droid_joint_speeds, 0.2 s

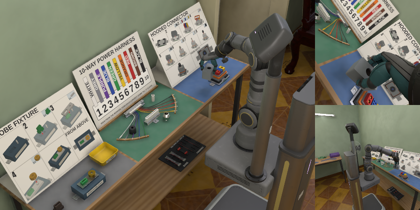R joints 6 -3 -33 117 38 49 -75, 405 -164 115, 0 1 -100, 97 25 0, 38, tips 14 10 104, 18 60 106, 3 61 105. Torso joints 416. Base. Camera -544 1335 1372, 50 -58 -64, -77 -63 -2

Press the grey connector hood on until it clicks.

[0.32, 0.55, -0.26, -0.46, 0.41, 0.13, -0.12, 0.71, 0.000, 0.000, 0.000, 0.000, 0.000, 0.000, 0.000, 0.000, 0.000, 0.000, 0.000, 0.000, 0.00]
